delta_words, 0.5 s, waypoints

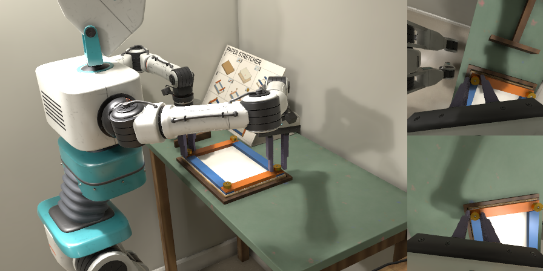R 179 723 1272, 0 100 0, -98 0 -19, 31. L -102 723 1417, 0 100 0, 60 0 80, 33. Base. Camera 771, -3 43 90, 100 7 0

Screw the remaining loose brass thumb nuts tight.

R right 0 ccw 10 open 2 L right 0 ccw 10 open 1 B500500500
